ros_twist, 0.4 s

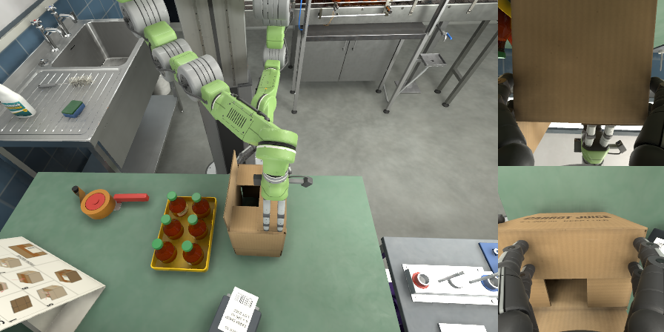R 618 108 242, 0 1 -100, 98 -21 0, 126, tips 18 -75 146, 18 75 146, -18 75 146, -18 -75 146. L 484 93 193, 91 -19 -37, 20 98 -1, 126, tips 18 87 137, 18 -86 139, -18 -90 136, -18 91 136. Base. Camera 942 25 897, -58 4 -82, 13 99 -5

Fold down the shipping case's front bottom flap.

right_twist: {linear: {x: -0.001, y: 0.000, z: 0.000}, angular: {x: 0.00, y: 0.00, z: 0.00}}
right_gripper: {position: 0.119}
right_thumb: {thumb_x: 0.000, thumb_y: 0.000, thumb_z: 0.000}
right_index: {index_x: 0.000, index_y: 0.000, index_z: 0.003}
right_middle: {middle_x: 0.000, middle_y: -0.002, middle_z: 0.001}
right_ring: {ring_x: 0.000, ring_y: 0.000, ring_z: 0.000}
left_twist: {linear: {x: -0.003, y: 0.001, z: -0.005}, angular: {x: 0.02, y: 0.01, z: 0.02}}
left_gripper: {position: 0.126}
left_thumb: {thumb_x: 0.000, thumb_y: 0.028, thumb_z: -0.014}
left_index: {index_x: 0.000, index_y: -0.043, index_z: -0.020}
left_middle: {middle_x: 0.000, middle_y: -0.038, middle_z: -0.019}
left_ring: {ring_x: 0.000, ring_y: 0.044, ring_z: -0.023}
cmd_vel: {linear: {x: 0.000, y: 0.000}, angular: {z: 0.000}}
